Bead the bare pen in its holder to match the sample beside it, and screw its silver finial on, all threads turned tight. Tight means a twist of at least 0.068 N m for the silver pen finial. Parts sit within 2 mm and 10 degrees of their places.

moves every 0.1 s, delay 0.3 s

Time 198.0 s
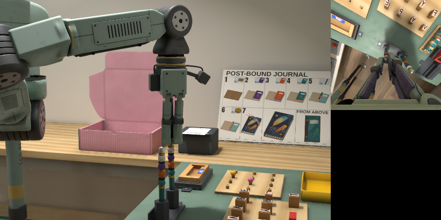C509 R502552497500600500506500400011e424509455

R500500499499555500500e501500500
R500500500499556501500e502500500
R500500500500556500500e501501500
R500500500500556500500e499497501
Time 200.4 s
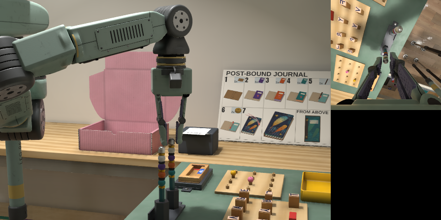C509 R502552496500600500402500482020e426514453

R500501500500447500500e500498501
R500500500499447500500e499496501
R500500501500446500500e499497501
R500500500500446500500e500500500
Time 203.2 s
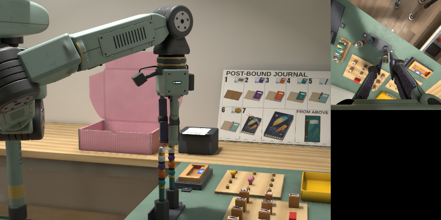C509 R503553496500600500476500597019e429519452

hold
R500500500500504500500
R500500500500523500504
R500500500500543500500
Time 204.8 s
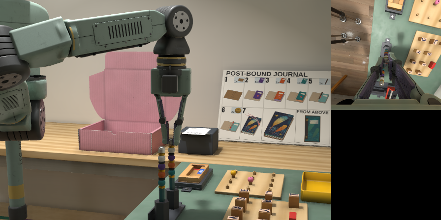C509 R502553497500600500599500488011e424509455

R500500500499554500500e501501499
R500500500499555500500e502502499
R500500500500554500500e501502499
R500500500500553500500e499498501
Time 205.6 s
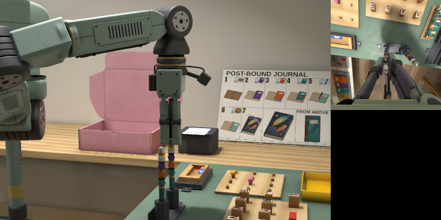C509 R503553497500600500474500404011e424510455

R500500500499555500500e501501500
R500500500499555500500e502502499
R500500500500555500500e502502499
R500500499500553500500e499497501
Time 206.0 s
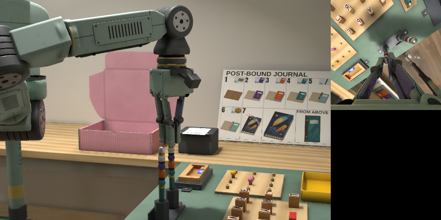C509 R503553497500600501412500452011e424509455

R500500499500553501500
R500500500500551501500e494485507
R500500500500532500500
R500500500500512500500
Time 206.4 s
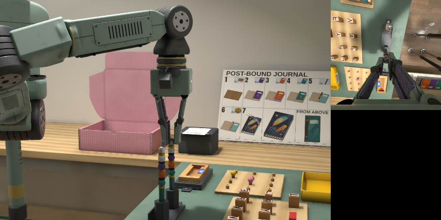C509 R503553496500600500405500530011e424509455

hold
hold
R500500500500500500510
R500500500500500500508
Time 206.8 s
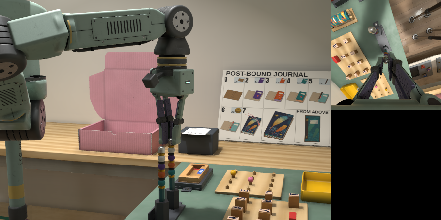C509 R503553496500600500423500564011e423505457

hold
hold
R500500500500496500500
R500500500500477500500e505514493
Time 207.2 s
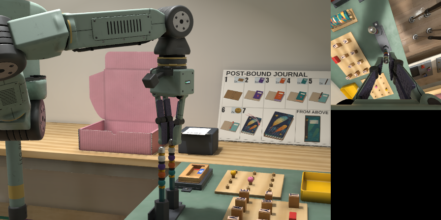C509 R503553496500600500423500564016e423505457

R500500501500457500500
R500500500500448500500
R500500500500446500500
R500500500500446500500
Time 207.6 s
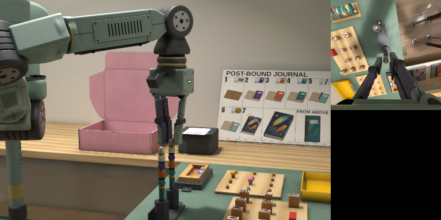C509 R503553497500600500411500545020e424507456

R500501500500446500500e506511497
R500500501500445500500e501501500
R499500500500445500500e500500500
R500500500500445500500e499497501
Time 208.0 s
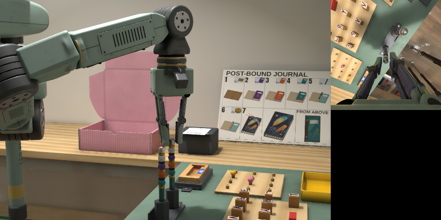C509 R503552497500600500403500477020e428517452

R500500500500446500500
R500500500500445500500e500501500
R500500500500447500500e499499500
R499500500500446500500e498498500
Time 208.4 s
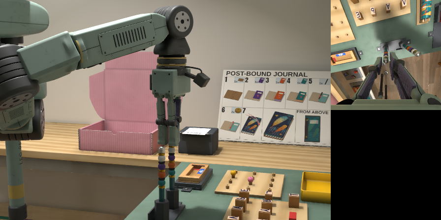C509 R503553497500600500459500409020e428517452

R500500501500446500500e498498500
R500500500500446500500e500500500
R500500500500446500500e498498500
R500500499500445500500e499500500
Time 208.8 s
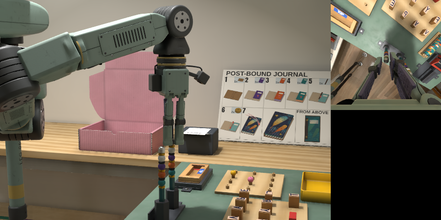C509 R502553497500600500538500407020e429518452

R499500499500446500500e499500500
R500500500500447500500e502504499
R500500500500445500500e501501500
R500500500500445500500e499498501
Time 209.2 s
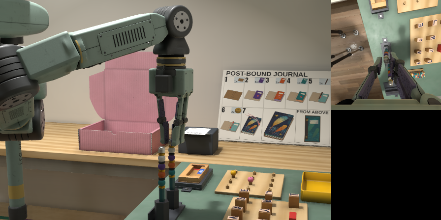C509 R502553497500600500593500462020e428518452

R500500500500446500500e500500500
R500500500500446500500e501498501
R501500500500446500500e501500500
R500500500500446500500e500500500
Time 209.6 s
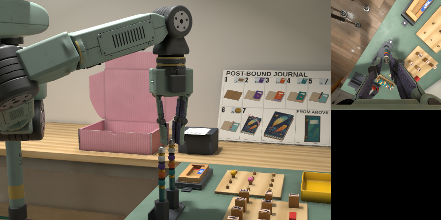C509 R502553497500600500595500532020e428518452

R500500500500446500500e502502500
R500500499500446500500e501501500
R501500500500450500500
R500500500500468500500e505507499
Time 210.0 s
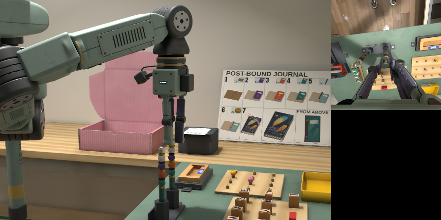C509 R503552497500600500542500591020e428518452

R500501500500487500500
R500500500
R500500500500501500488
hold
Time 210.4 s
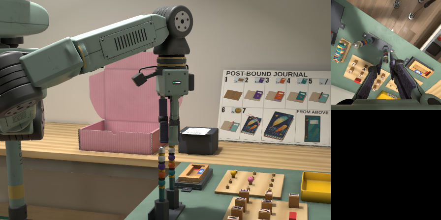C509 R503553496500600500476500597020e430521451

hold
hold
hold
R500500500500500500495
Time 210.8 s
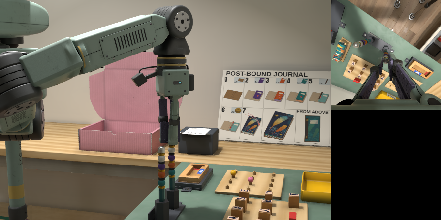C509 R503553496500600500476500597012e430521451

R500500500500503500504
R500500500500522500500
R500500500500543500500
R499500500500553500500e487475507
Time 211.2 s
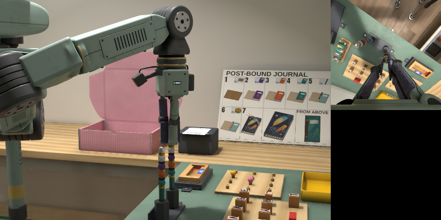C509 R503553496500600500476500597011e430521451

R499500500500553500500
R500500500500554500500e492483506
R500500500500555500500e496490504
R500500500500554500500e500498501
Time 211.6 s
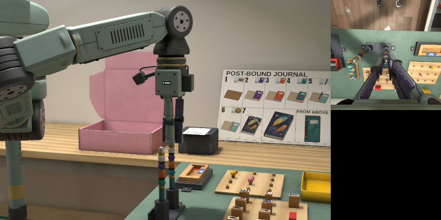C509 R503553497500600500536500593011e426514453

R499500500500554500500e502505498
R500500500500553500500e501501500
R500500500500554500500e501501500
R500500500500555500500e500498501
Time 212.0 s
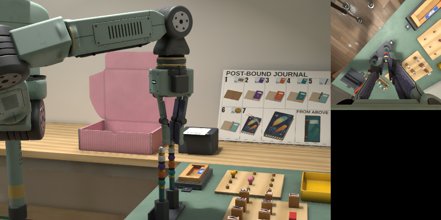C509 R503553497500600500588500547011e424509455

R500500500500554500500e500499501
R500500500500554500500e501500500
R500500501500554500500e499498501
R500500500500554500500e500499500
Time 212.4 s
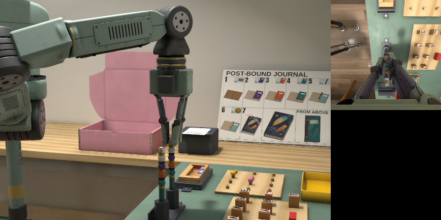C509 R503553497500600500595500469011e424510455

R500500500500554500500e500498501
R500500500500554500500e501499501
R500500500499555500500e503504499
R500500500500554500500e502501500
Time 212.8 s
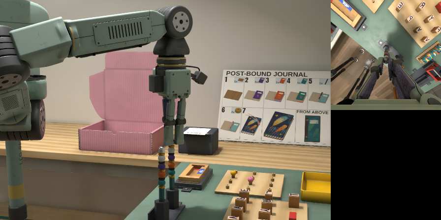C509 R503553497500600500534500406011e424509455

R500500500500554500500e501499501
R500500500500555500500e501501500
R500500500500555501500e500498501
R500500499500553501500e501499501
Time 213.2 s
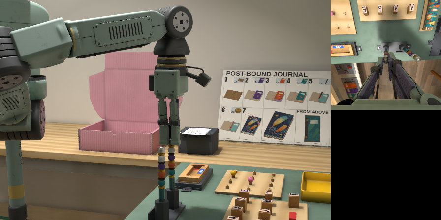C509 R503553497500600500456500410011e424510455

R500500499500555500500e500498501
R500500500500555500500e500499501
R500500500500555500500e501499501
R500500500500554501500e499497501
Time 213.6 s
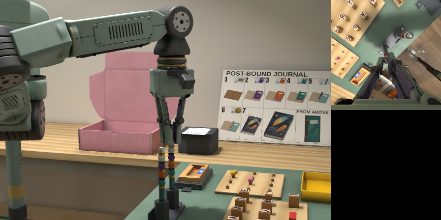C509 R503553497500600500405500469011e424509455

R500500500500551501500
R499500500500532500500
hold
R500499500500502500500
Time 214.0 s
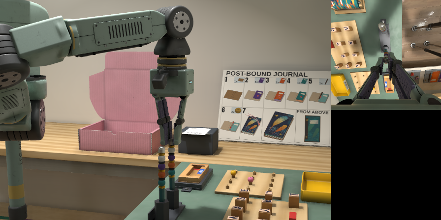C509 R503553497500600500408500539011e424509455

hold
hold
hold
hold
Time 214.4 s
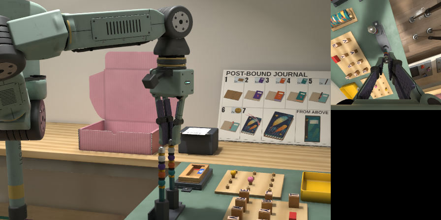C509 R503553497500600500423500564011e422505457

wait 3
R500499500500500500510
R500499500500500500508
hold
hold
R500500500500488500500e504509496
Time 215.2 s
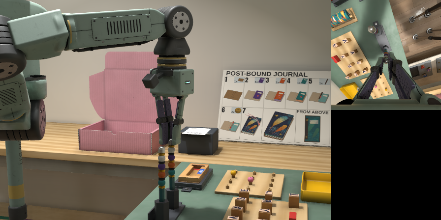C509 R503553497500600500423500564013e422505457

R500500500500466500500
R500500500500451500500
R500500500500446500500
R500501500500446500500e514526492
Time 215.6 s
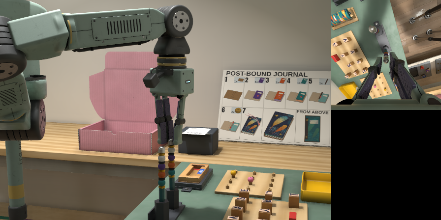C509 R503552497500600500419500558020e423506456

R500501500500446500500e508514496
R500501501500445500500e504506499
R500499501500446500500e500499501
R500500500500446500500e500498501
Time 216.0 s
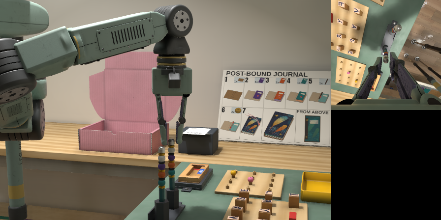C509 R503552497500600500400500496020e428517452

R500500500500445500500e500499500
R499500500500445500500e501502499
R500500500500445500500e501503499
R500500500500446500500e499499500
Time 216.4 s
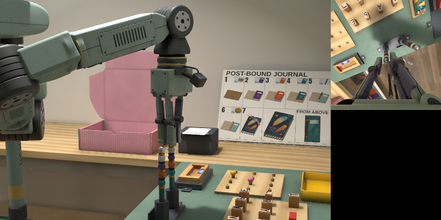C509 R503552497500600500433500426020e428517452

R500500500500447500500e499500500
R499500500500445500500e498498500
R500500500500446500500e498499500
R500500500500445500500e499500500
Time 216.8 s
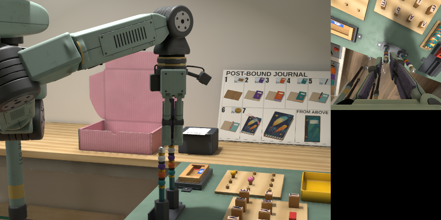C509 R503553497500600500518500402020e429518452

R500500500500446500500e500498501
R500500499500445500500e501502499
R500500499500446500500e500502499
R500500500500446500500e500503499
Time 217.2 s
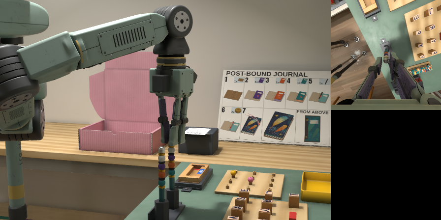C509 R502553497500600500583500445020e428518452

R500500500500446500500e499498501
R500500500500445500500e500498501
R500500499500445500500e501500500
R500500500500445500500e500498501
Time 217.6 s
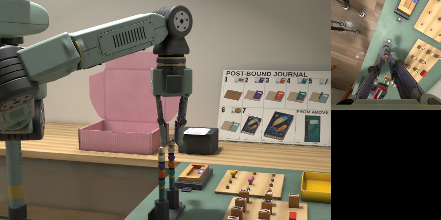C509 R502553497500600500599500512020e428518452

R501500500500446500500e502502500
R500500500500446500500e501501500
R500500500500446500500e503504499
R500500500500458500500
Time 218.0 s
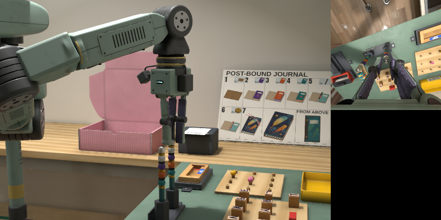C509 R502553497500600500550500586020e428518452

R501500500500480500500
hold
hold
R500500500500500500488
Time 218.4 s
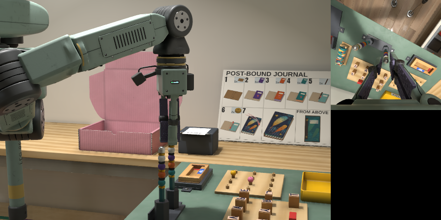C509 R503552497500600500485500599020e429520452

hold
hold
hold
hold
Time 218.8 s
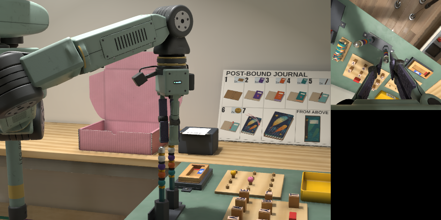C509 R503552496500600500474500597019e430521451

hold
R500500500500512500496
R499500500500534500500e491483504
R499500500500549500500
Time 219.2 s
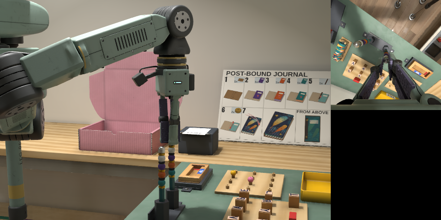C509 R503553496500600500474500597012e430521451

R499500500500553500500
R500500500500554500500
R500500500500555500500e494487505
R500500500500554500500e498495502
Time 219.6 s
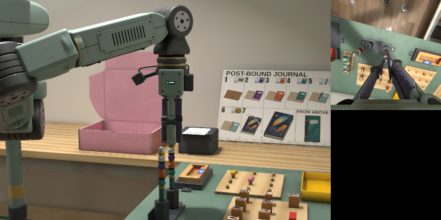C509 R503553496500600500517500599011e427515453

R500500500500553500500e500500500
R500500500500555500500e501503499
R500500500500554500500e501503499
R500500500500554500500e500499501
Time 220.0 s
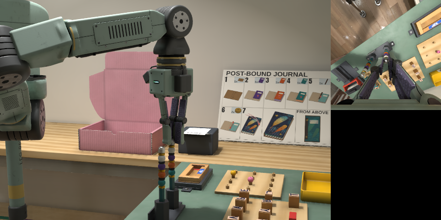C509 R503553497500600500582500557011e424509455

R500500501500555500500e500500500
R500500501500554500500e499497501
R500500500500553500500e500499500
R500500500500554500500e500500500
